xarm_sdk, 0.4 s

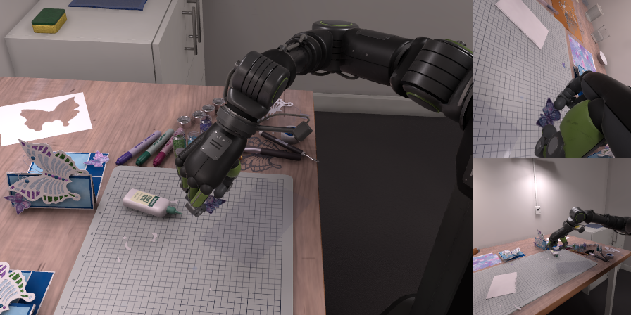R 423 -302 95, 2 -17 -99, 99 17 -1, 15, tips 18 29 97, 20 71 97, 6 50 66, -12 46 59, -25 44 55. Camera 780 186 676, -50 -59 -63, -76 65 0
arm.set_servo_cartesian([423.5, -302.4, 95.4, -179.5, 9.7, 99.7])
arm.set_gripper_position(156)
arm.move_thumb(18.2, 29.0, 97.3)
arm.move_index(20.2, 71.4, 97.5)
arm.move_middle(6.2, 49.7, 65.8)
arm.move_ring(-12.1, 46.4, 59.4)
arm.move_little(-25.3, 43.9, 54.6)

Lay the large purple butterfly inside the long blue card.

arm.set_servo_cartesian([420.5, -397.8, 103.6, -179.4, 12.2, 89.3])
arm.set_gripper_position(123)
arm.move_thumb(18.3, 30.1, 96.2)
arm.move_index(20.2, 68.2, 96.4)
arm.move_middle(6.2, 49.7, 65.7)
arm.move_ring(-12.1, 46.4, 59.2)
arm.move_little(-25.2, 44.0, 54.5)
